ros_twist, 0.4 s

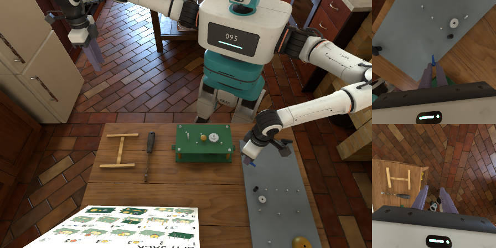R 450 -441 280, 0 0 -100, -88 -48 0, 40. L 448 242 64, 1 0 -100, 98 -19 1, 13. Base. Camera 844 210 812, -47 -30 -83, -49 87 -3

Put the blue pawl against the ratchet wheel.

right_twist: {linear: {x: 0.000, y: 0.000, z: 0.000}, angular: {x: 0.00, y: 0.00, z: 0.00}}
right_gripper: {position: 0.040}
left_twist: {linear: {x: -0.002, y: -0.027, z: 0.078}, angular: {x: 0.00, y: 0.00, z: -0.61}}
left_gripper: {position: 0.000}
cmd_vel: {linear: {x: 0.000, y: 0.000}, angular: {z: 0.000}}
